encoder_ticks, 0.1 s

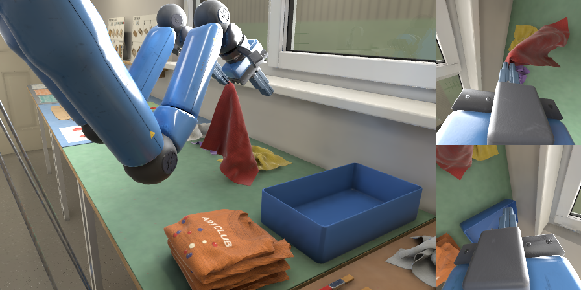R joints -27 26 119 -19 -104 -75, 595 -36 1069, 69 0 -72, 72 0 69, 0. L joints -9 22 127 -6 -105 -85, 595 158 1073, 70 0 -72, -72 0 -70, 2. Torso joints 638. Base. Camera 41 -688 1209, 51 80 -32, 84 -54 0
1745,2340,3406,1834,869,1196,0,1945,2297,3496,1975,851,1078,2,638,0,0,2048

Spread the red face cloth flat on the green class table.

1742,2343,3413,1830,865,1195,0,1948,2298,3506,1974,849,1074,1,638,0,0,2048
